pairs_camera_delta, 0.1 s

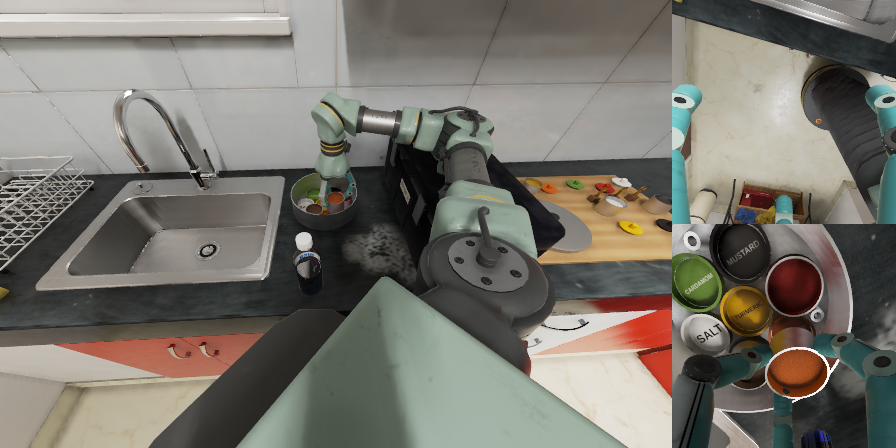R -9 -88 685, 0 67 75, 54 63 -56, 47, tips 0 -20 147, 33 18 147, -33 18 148. L -497 -8 155, 0 67 74, 67 -55 50, 142, tips 0 82 147, 71 -41 147, -71 -41 147. Base. Head -48 48. Camera 547, 0 -67 -75

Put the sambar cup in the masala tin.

R: position x=+0 y=+23 z=+25 rotation rx=+0.0 ry=-0.1 rz=+0.1 grip=-15 thumb thumb_x=+0 thumb_y=+2 thumb_z=-1 index index_x=-12 index_y=-4 index_z=-3 middle middle_x=+12 middle_y=-4 middle_z=-3 | L: position x=+0 y=+0 z=+0 | base forward=+0 left=+0 turn_left=+0.0
